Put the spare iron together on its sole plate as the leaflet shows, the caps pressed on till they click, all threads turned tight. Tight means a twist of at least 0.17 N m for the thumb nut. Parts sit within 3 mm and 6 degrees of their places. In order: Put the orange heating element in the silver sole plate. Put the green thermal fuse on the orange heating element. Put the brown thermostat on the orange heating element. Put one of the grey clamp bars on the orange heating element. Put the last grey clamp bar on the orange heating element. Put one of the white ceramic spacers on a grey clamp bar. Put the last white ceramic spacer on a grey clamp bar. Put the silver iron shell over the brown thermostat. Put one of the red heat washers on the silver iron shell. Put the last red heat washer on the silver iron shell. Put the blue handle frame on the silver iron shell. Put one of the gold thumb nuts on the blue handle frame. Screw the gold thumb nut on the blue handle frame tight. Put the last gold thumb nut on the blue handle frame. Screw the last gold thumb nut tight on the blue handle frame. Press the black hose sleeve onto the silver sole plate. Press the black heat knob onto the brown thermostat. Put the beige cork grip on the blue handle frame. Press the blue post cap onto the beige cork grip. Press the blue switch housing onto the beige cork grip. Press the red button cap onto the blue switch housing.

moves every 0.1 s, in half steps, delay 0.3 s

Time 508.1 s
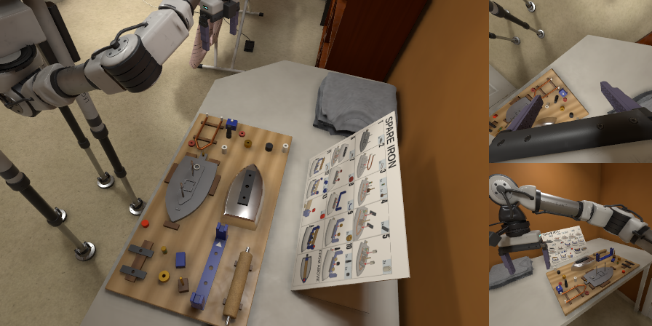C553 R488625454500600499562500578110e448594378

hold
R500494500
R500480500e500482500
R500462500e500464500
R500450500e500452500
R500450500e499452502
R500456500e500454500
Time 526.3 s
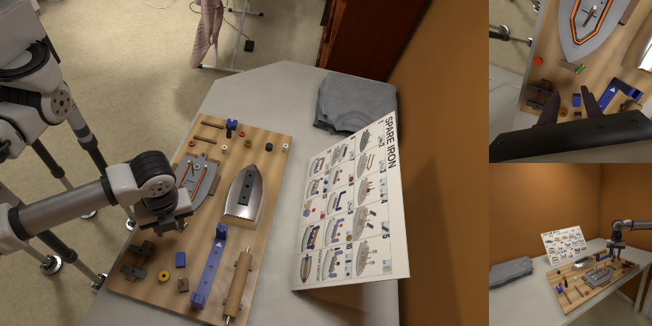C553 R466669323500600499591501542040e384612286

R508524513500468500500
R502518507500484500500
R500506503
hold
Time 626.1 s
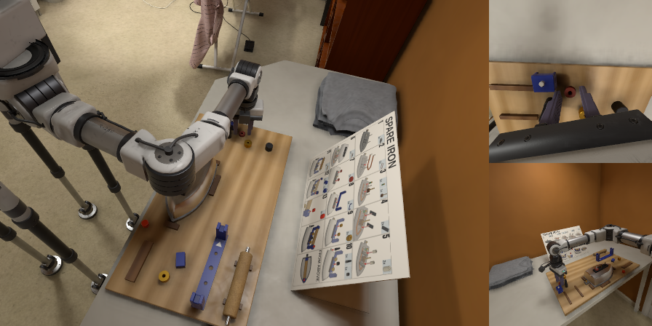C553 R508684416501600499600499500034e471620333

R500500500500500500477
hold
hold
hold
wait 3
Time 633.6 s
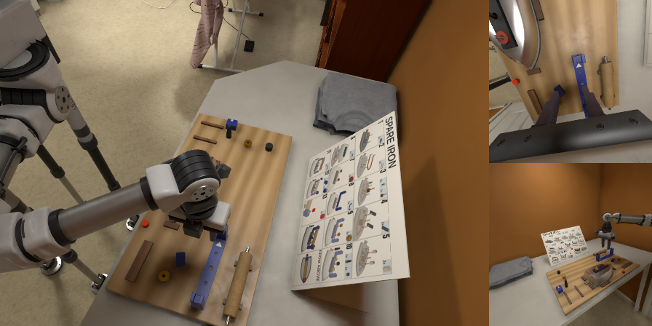C553 R486658313499600501596501474042e401612286

hold
hold
R500502500
hold
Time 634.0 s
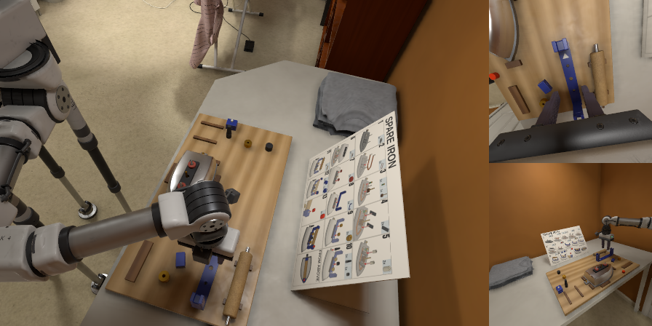C553 R490664305499600500596501473042e403614286

hold
hold
R500508500
R500520500
R500536500
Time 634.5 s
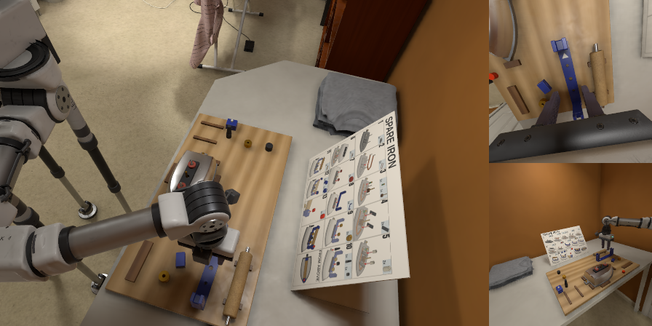C553 R490664305499600500596500473042e402614286

R502546501
R503554500
R501556498
R498556499e497536500
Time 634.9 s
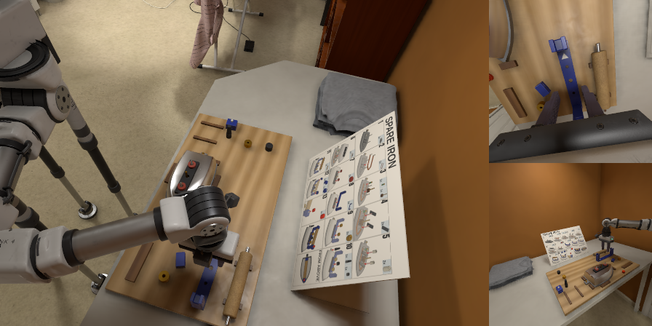C553 R490669305499600500596501473042e402616286

R500550500
R500538500
R500524500
R500512500
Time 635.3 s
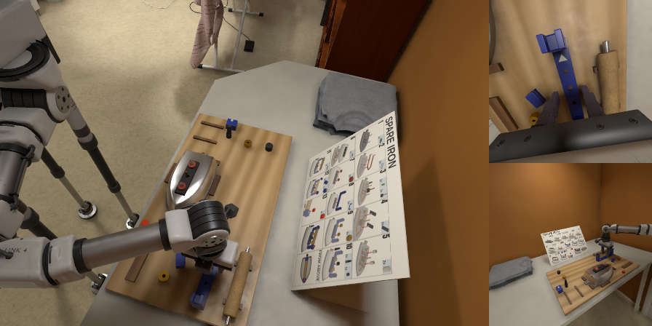C553 R491681305499600500596500473042e402622286

hold
hold
hold
R500500500500500500477
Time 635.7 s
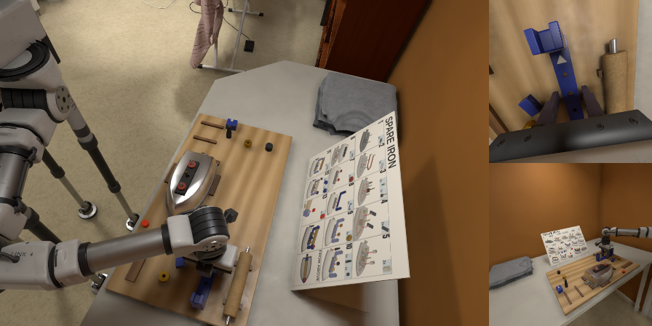C553 R491685305499600500596500473042e402625286

hold
hold
hold
hold
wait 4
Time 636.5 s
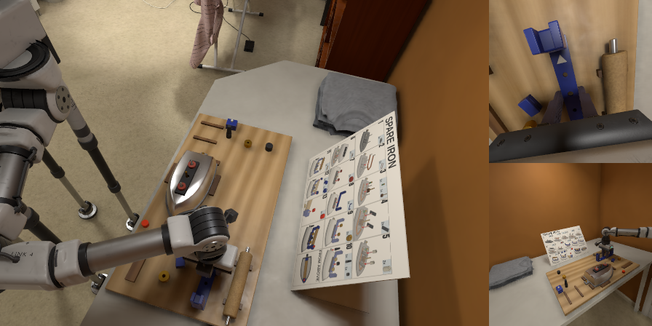C553 R491685305499600500596500473030e402625286

hold
R499482502500502500500
R498464506500508500500
R493448520500530500500
R488444533500554500500
R483448542500568500500
R484456545500572500500
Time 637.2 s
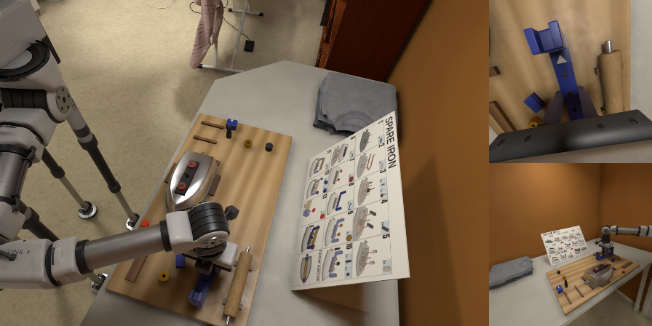C553 R490681306499600500595500469030e402624286

R484464545502572501500
R484468545503572500500e502488501
R484472545500572500500e500488500
R484474545500574500500e504488501
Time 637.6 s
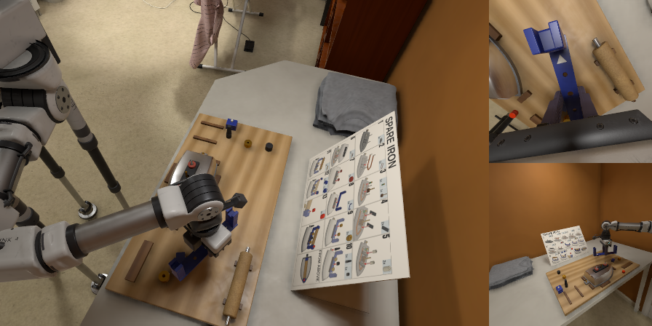C553 R487671314500600499570500429030e401618286

R484476545500574500500e506480502
R484478545502572501500
R484480545502572501500
R485478544500572500500
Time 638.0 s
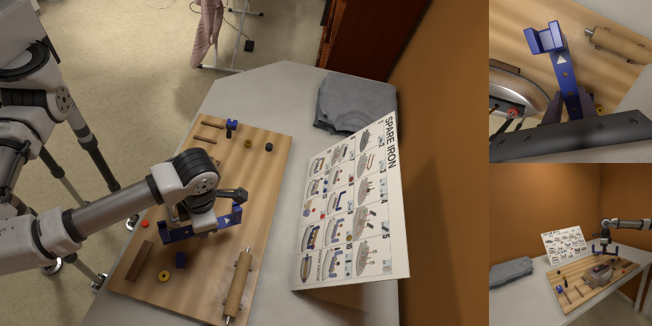C553 R484665323500600500526500403030e402615286

R484480545500574500500
R484482545500574500500
R484484545501572498500
R484486545501572498500e511480506
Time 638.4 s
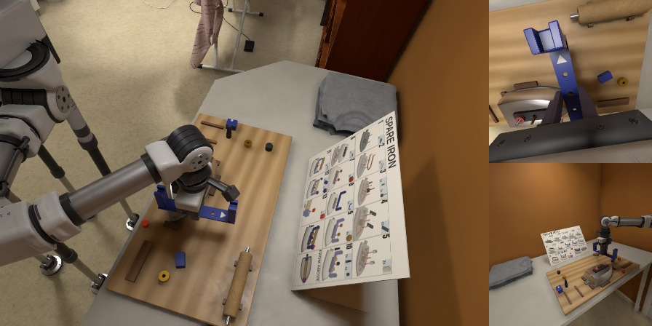C553 R481661333500600499476499403030e403611287

R484486545502572501500
R484488545502572501500
R484490545502574501500
R484492545500574500500
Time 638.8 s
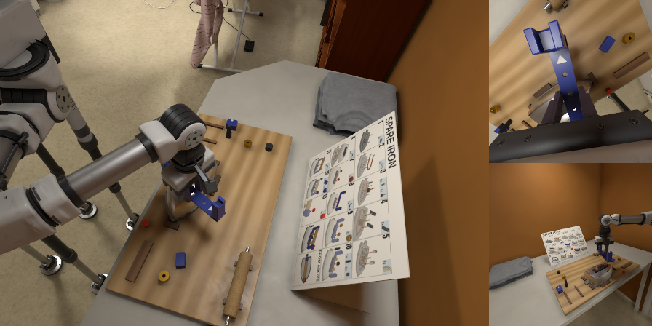C553 R477658342500600500431500428030e404605288

R484496545500572500500
R485500544500572500500
R485508544502570501500
R486514539502564501500e517480510
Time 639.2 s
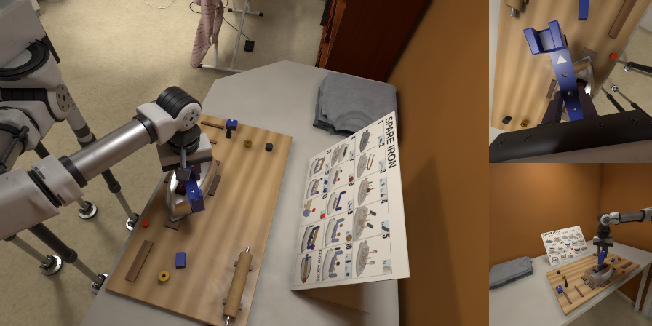C553 R474656351500600499404500472030e407599289

R490520527500546500500e515494506
R495524516501528498500e510502503
R497516508500512500500
hold
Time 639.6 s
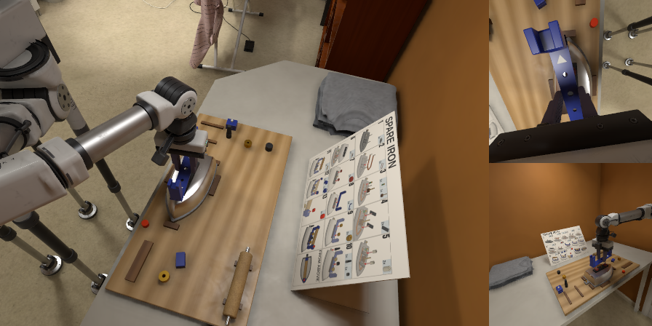C553 R471658359500600500402500518030e411592292

R500500500500500500500
hold
hold
hold
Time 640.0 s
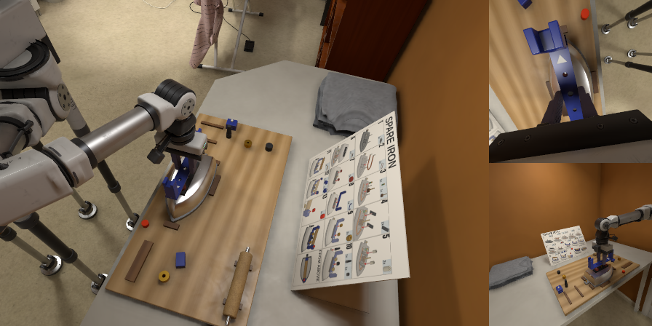C553 R470660361500600499403500526030e412592292

R500500500
R500502500
R500506500
R500510500
R500512500502500501500
R500512500
R500510500
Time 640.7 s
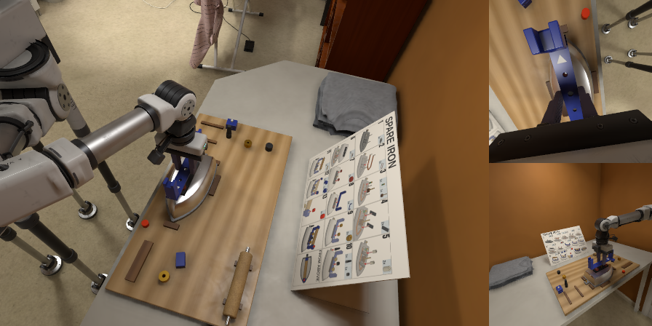C553 R471661361500600500403500526030e412593292

R500510500
R500512500
R500512500
R500512500
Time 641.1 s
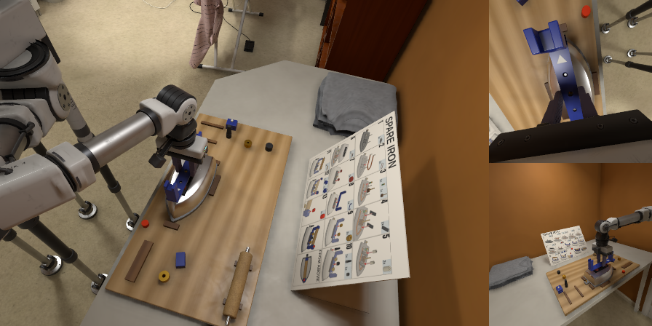C553 R470664361499600500403499526030e413594292

R500510500
R500510500
hold
R500500500
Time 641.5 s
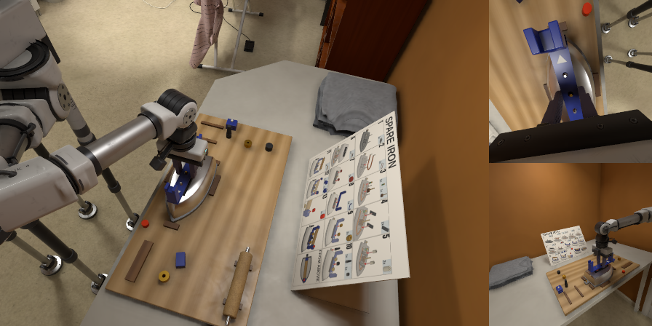C553 R470666361499600500403499526030e413595292

hold
hold
hold
hold
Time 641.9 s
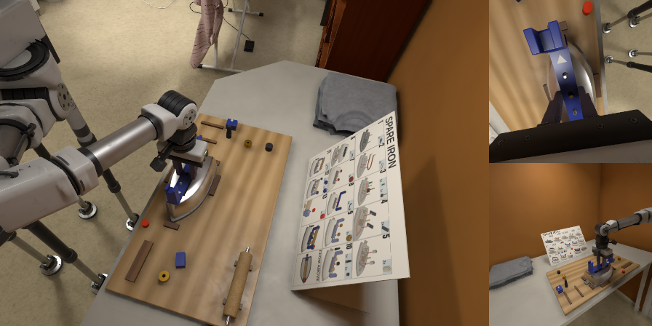C553 R471667361499600500403499526030e413595292

hold
R500500500500500500510
R500500500500500500508
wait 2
R500496500
R502482501500498500500
R507464508500490500500
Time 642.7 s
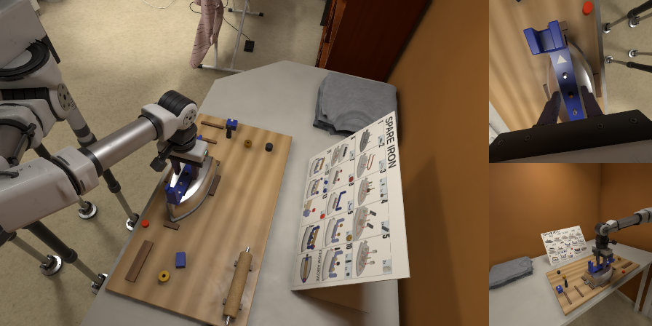C553 R471667361499600500403499526038e413595292

R520450520500470500500
R534444535500450500500
R542456544500436500500
R545472546500432500500
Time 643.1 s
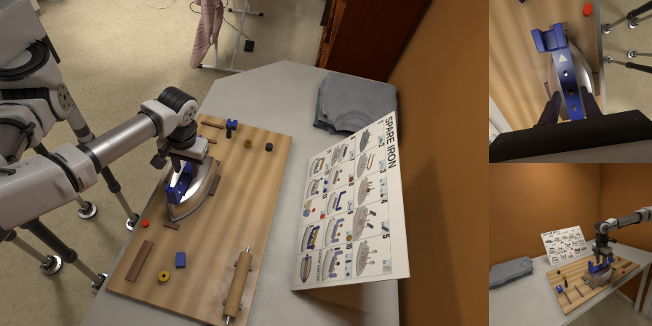C553 R471663361499600500403499523038e413593292

R547486548501430498500
R547492548501430498500e571524528
R547498548500430500500
R545502546500430500500
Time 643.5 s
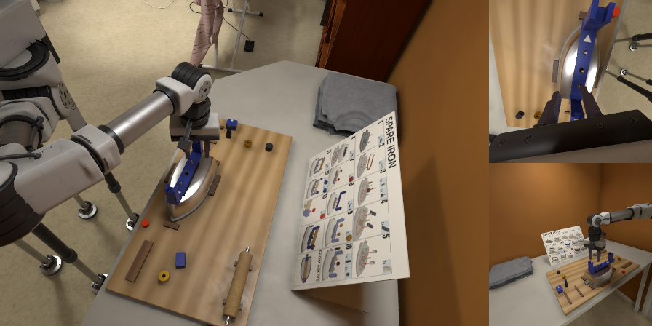C553 R479654369499600500401499483038e425592297

R547506548500430500500
R545510546501430498500
R547514548501430498500
R547518548501430498500
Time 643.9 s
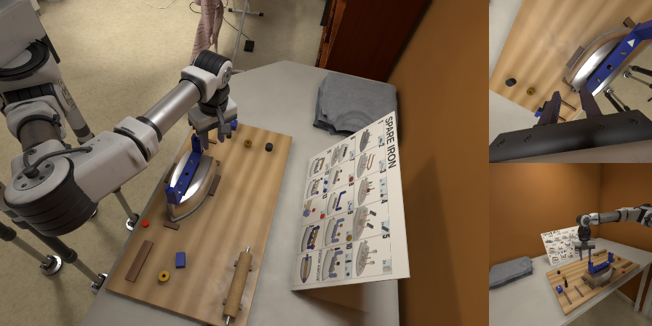C553 R488654379499600500422499438038e439596303

R547522548500430500500
R545526546498430499500
R545532546500430497500e548534546
R546538545501432498500
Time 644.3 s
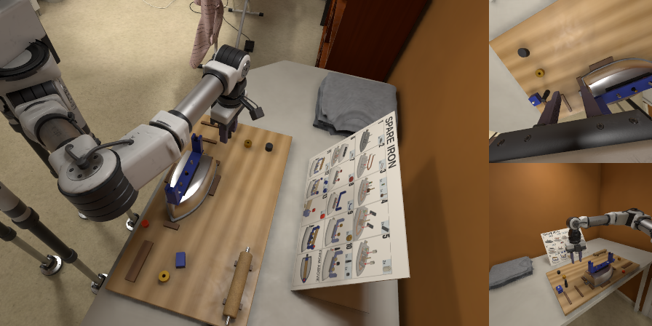C553 R498656388499600500461500408038e451601311

R543550542501436498500
R537554538501444498500
R524550525501462498500
R512536511501482498500
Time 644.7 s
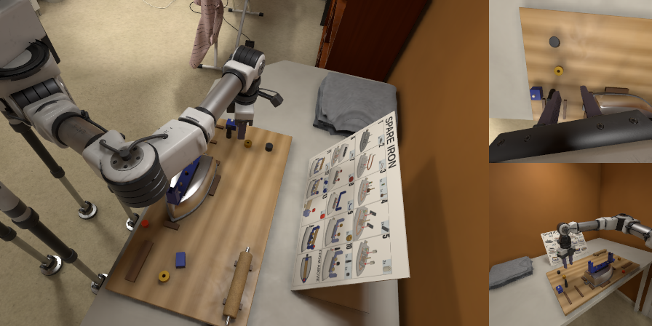C553 R507663398499600499509500400038e461607321

R503520502
hold
R499500502500500500500
hold
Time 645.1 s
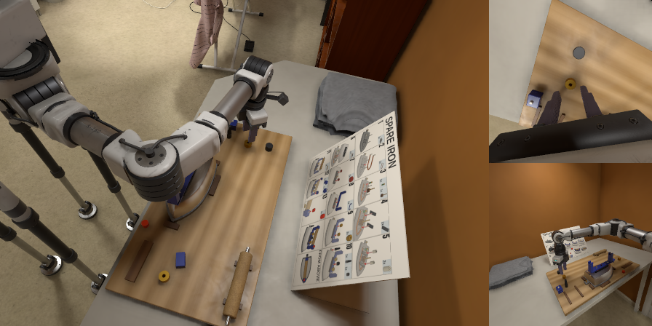C553 R513672403499600500537500407038e466613326

hold
R500502500
R500510500
R500522500
R500538500
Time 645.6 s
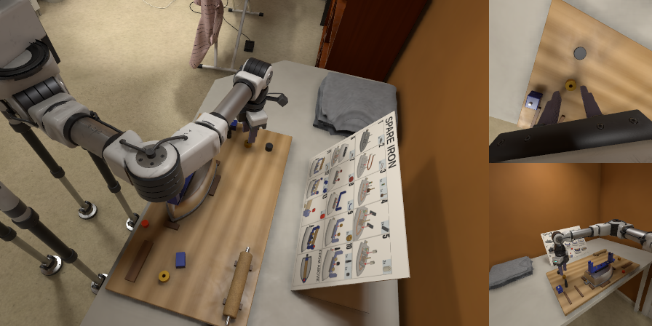C553 R513673403499600500537500407038e466613326

R500548500498498499500
R501542498
R500530500
hold
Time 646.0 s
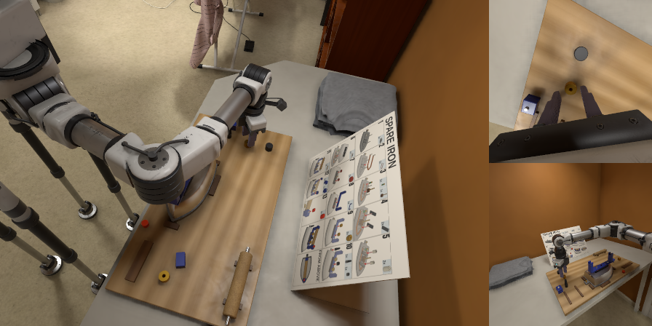C553 R513679403499600500537500407038e466615326

R500504500
hold
hold
R500500500500500500476
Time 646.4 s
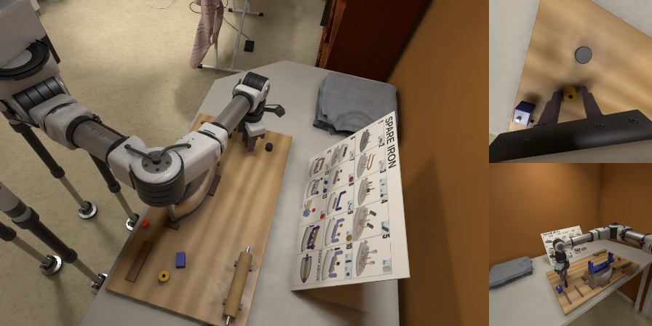C553 R513684403500600499538499408038e466618326

hold
hold
hold
hold
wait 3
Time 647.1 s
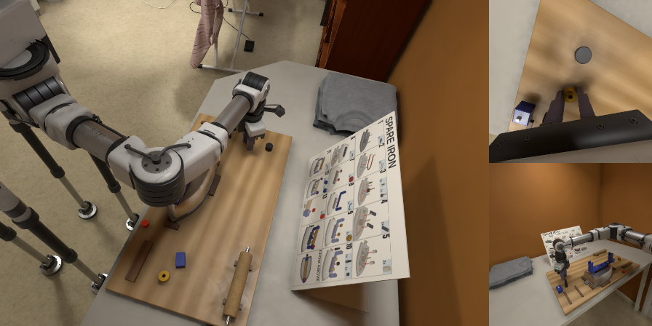C553 R513684403500600499538499408024e466618326

R498484499500498500500
R494464495500492500500
R480438483500470500500
R469424472500448500500
R458420463500434500500
R453426462500428503500e464474458
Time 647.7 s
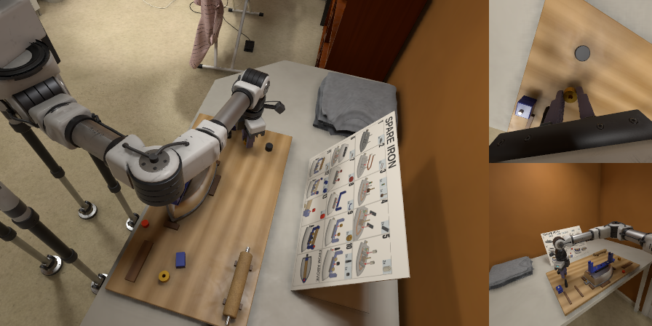C553 R512679403500600499542499409024e466616326

R454434461500426503500e464482461
R454438461499426502500e465484464
R454442461500426500500
R454448461499426502500
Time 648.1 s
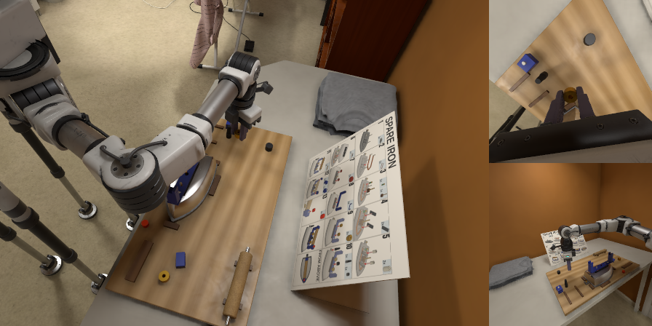C553 R503664396500600499579500438024e460609318

R454454461499426502500e458476466
R454458461499426502500e452464467
R454462461502426501500e448474463
R454468461500428503500e447470468
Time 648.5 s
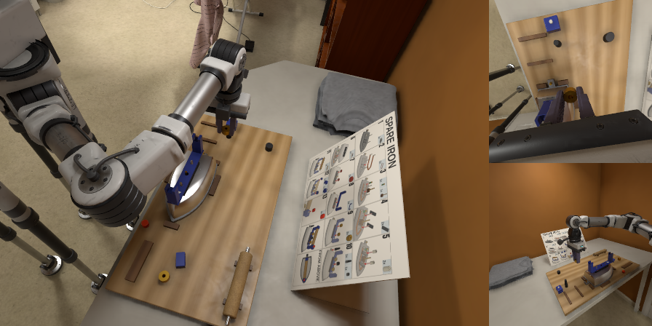C553 R494652388500600499599500486024e452607310

R454476461499428502500e448482469
R454486461499426502500e446484469
R454504461500426500500e442498467
R456522462500428500500e446520465
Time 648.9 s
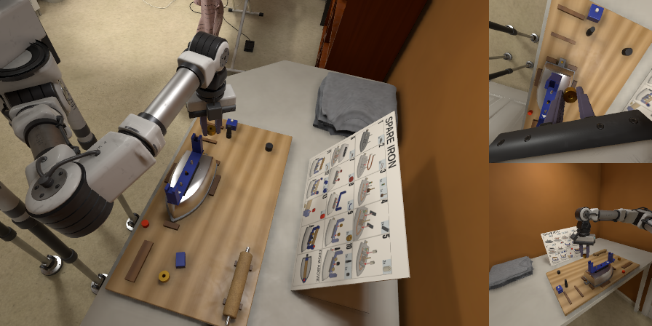C553 R485645380499600499593501537024e441601303

R464552468500440500500e460546470
R475572476500456503500
R485568486499476502500
R494548495
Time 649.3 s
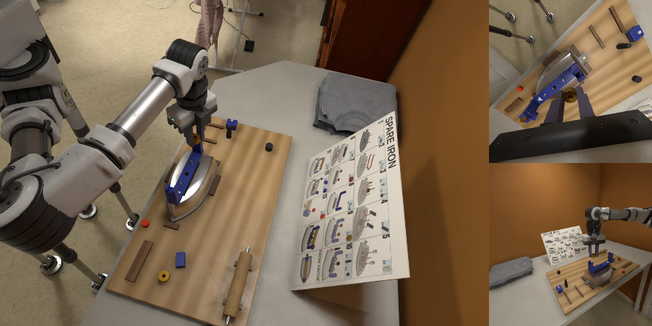C553 R476647372500600499563500578024e430600297

R498524499
hold
hold
hold
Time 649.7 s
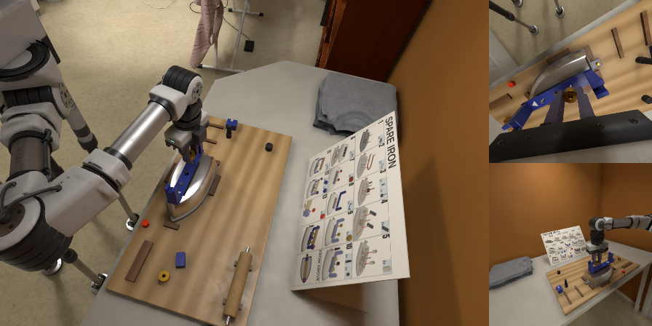C553 R473659370499600499551501586024e426609293

hold
R500500500
R500502500
R500506500502500501500
R500510500
R501512498
R500510500
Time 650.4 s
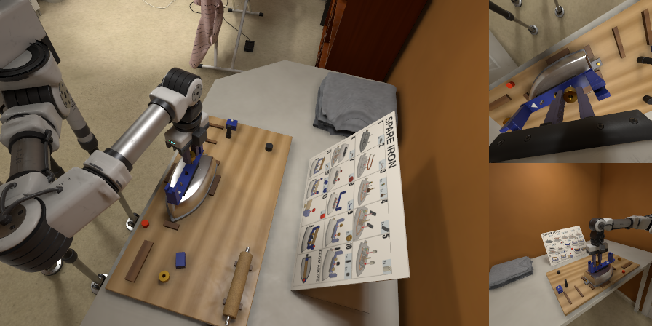C553 R473660369499600499551501586024e426610293

R500510500
R500512500
R500514500
R500512500
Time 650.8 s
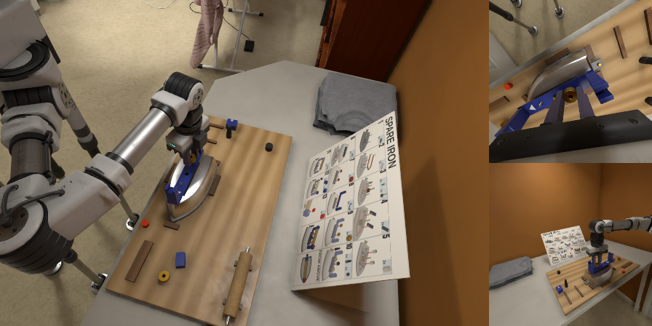C553 R473662369499600500551501586024e426611293

R500500500
hold
hold
hold
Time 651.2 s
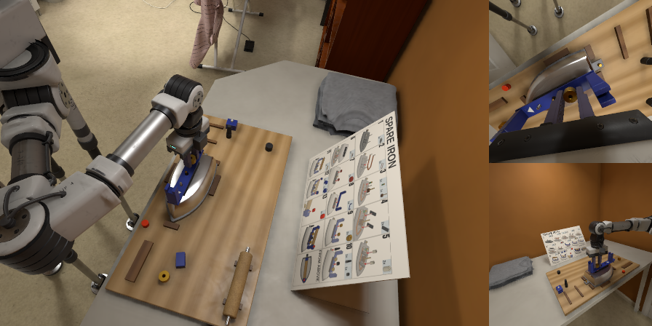C553 R473664370499600500551501586023e426612293

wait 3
R500500500500506500500
R500500500500544500500
R500500500500584500500
R500500500500606500500
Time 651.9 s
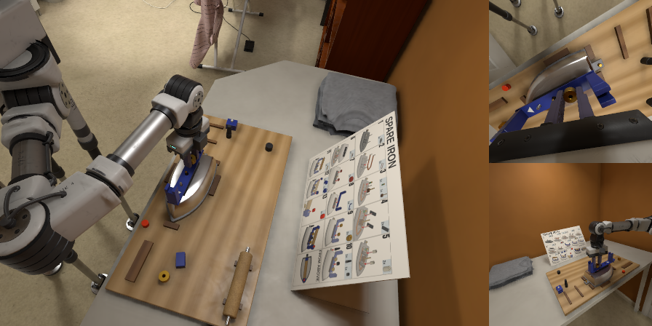C553 R473664370499600500551501586022e426612293

R500500500500612500500
R500500500500612500500
R500500500500612500500
R500500500500612500500
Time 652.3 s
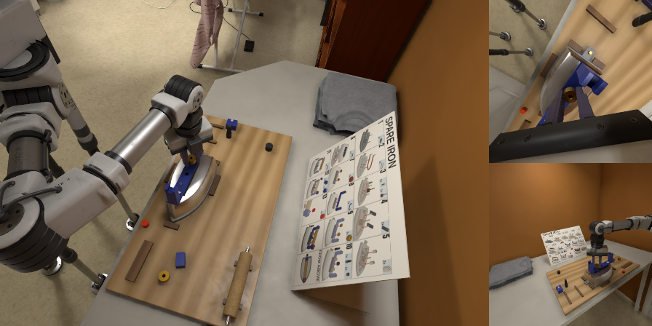C553 R473664369499600500590501544022e425609293

R502500501500614500500
R503500500500614500500e498474506
R503500500500612500500
R503500500499612502500
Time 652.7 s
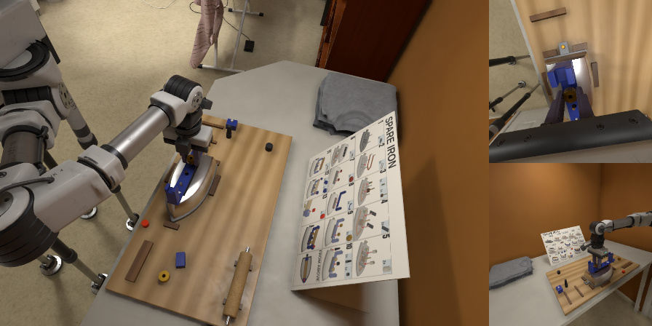C553 R473664369499600500594501467022e424603293

R503500500499612502500
R503500500500612500500
R503500500500614500500
R503500500500614500500e498478509
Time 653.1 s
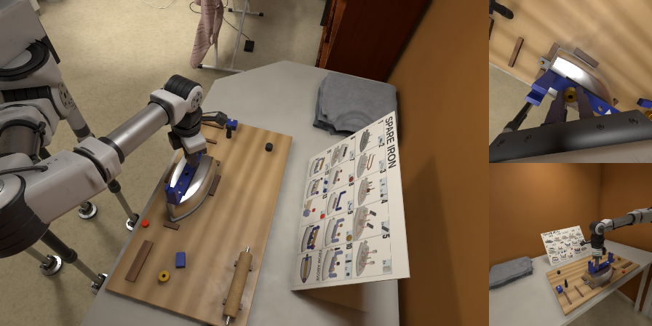C553 R473664369499600500543500410022e423597294

R503500500500612500500e503506500
R503500500499612502500e503502500
R504500498499612502500e502492504
R504500498497614500500e502506497
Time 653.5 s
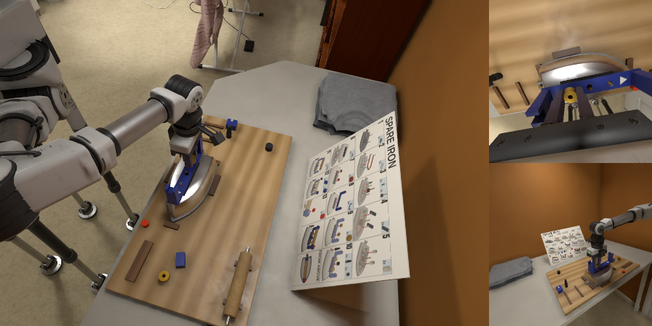C553 R473664370499600500466500406022e422590296

R502500497497614500500
R502500497497612500500
R501500498497604500500e497468510
R501500498499568502500
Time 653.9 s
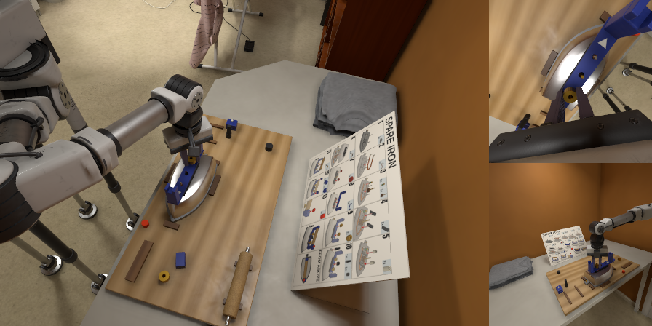C553 R473664370499600500409499459022e422591296

R501500498500528500500
hold
hold
R501500498499500502510
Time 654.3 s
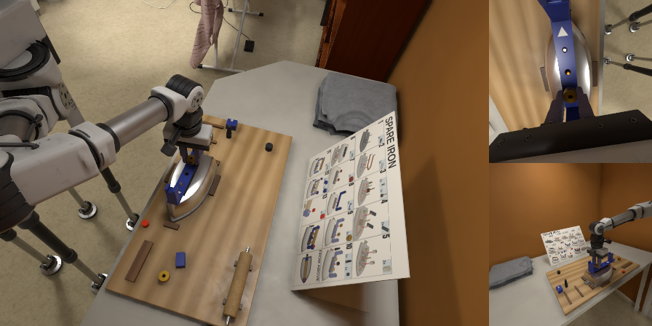C553 R473664370499600500401499517022e422587297

hold
hold
hold
hold
hold
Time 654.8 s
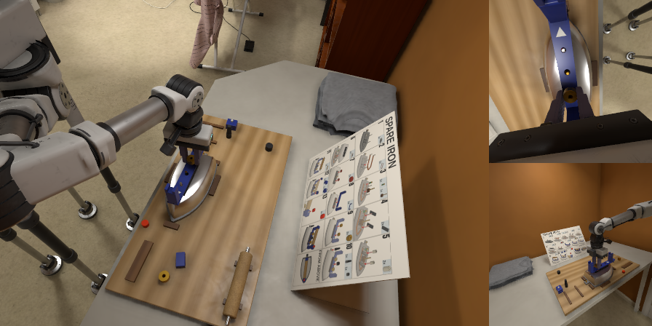C553 R473664370499600500402499518022e422587298

R500500500500492500500
R500500500500456500500
R500500500501414498500
R500500500501390498500
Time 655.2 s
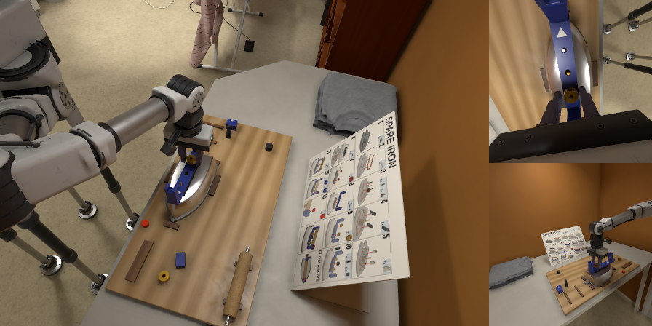C553 R473664369499600500401499517032e422587298

R498500499500386500500
R500500500500386500500
R500500500500386500500
R500500500500386500500e507542490
